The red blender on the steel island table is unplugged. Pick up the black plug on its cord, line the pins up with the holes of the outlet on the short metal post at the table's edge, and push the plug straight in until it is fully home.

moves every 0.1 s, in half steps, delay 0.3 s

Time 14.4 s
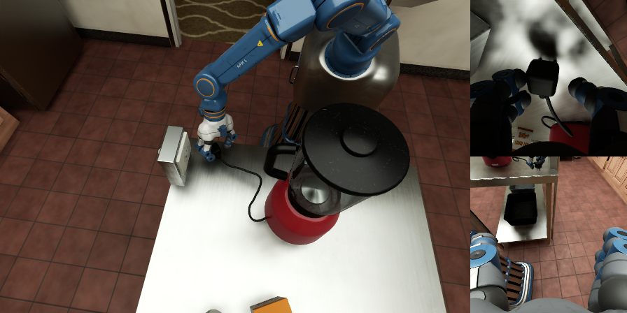C562 R512632499477545414404504528114t500428616i515570617m485570617e580554543 L490668346504594467580517557044t500534616i515467617m485467617e546565366

L486500507517484518500t500496500i500505500
L492500504511490512500t500496500i500505500m500505500
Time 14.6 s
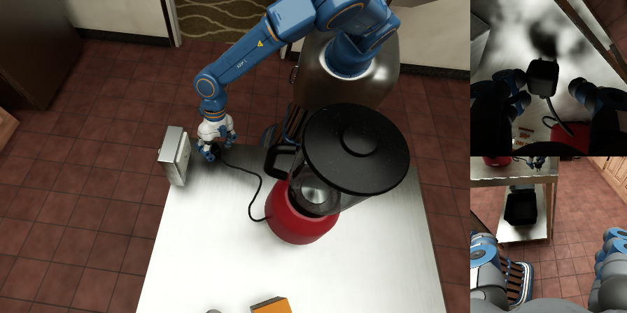C562 R512632498477545414404504528114t500428616i515570617m485570617e580554543 L490668346504594467581517557044t500534616i515467617m485467617e546565366

L496500502506494506500t500496500i500505500m500499500
Lt500496500i500505500m500499500
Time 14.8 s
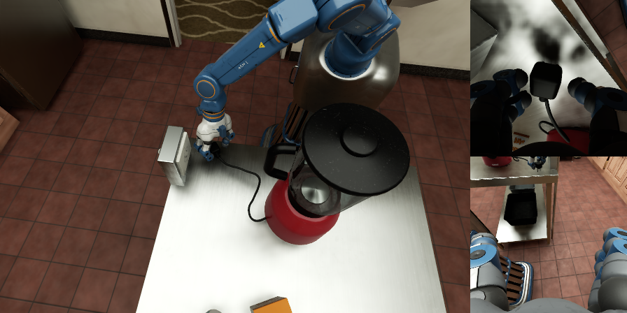C562 R512632499477545414404504528114t500428616i515570617m485570617e580554543 L488668347500596473575518563042t500533616i515469618m485468617e547565365

L500498500502500501500t500496500i500505500
Lt500496500i500506500
